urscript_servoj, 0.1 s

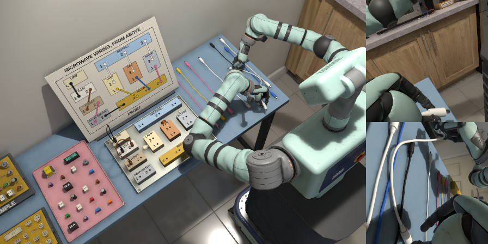R joints 66 36 -44 66 133 -93 -86, 575 -83 37, 35 35 -87, -70 72 0, 9, tips 13 24 104, 13 54 105, 5 37 62. L joints 60 29 -52 105 117 -87 18, 336 -43 45, -42 0 -91, -1 100 0, 1, tips 12 -29 104, 14 -48 105, 6 -38 52. Torso joints 232. Base. Camera -118 599 1289, 42 -23 -88, -58 -81 -6
servoj([1.1481, 0.6320, -0.7617, 1.1546, 2.3147, -1.6222, -1.4971]) # right
rq_move(227) # right
set_thumb([0.013, 0.024, 0.104]) # right
set_index([0.013, 0.054, 0.105]) # right
set_middle([0.005, 0.037, 0.062]) # right
servoj([1.0443, 0.5145, -0.9133, 1.8332, 2.0345, -1.5215, 0.3198]) # left
rq_move(252) # left
set_thumb([0.012, -0.029, 0.104]) # left
set_index([0.014, -0.048, 0.105]) # left
set_middle([0.006, -0.038, 0.052]) # left
set_torso([0.232])
set_base([0.000, 0.000, 0.0000])

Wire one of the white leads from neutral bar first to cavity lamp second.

servoj([1.1345, 0.6014, -0.7602, 1.0952, 2.3133, -1.6421, -1.5589]) # right
rq_move(255) # left
set_thumb([0.013, -0.040, 0.101]) # left
set_index([0.015, -0.038, 0.101]) # left
set_base([0.000, 0.000, 0.0001])
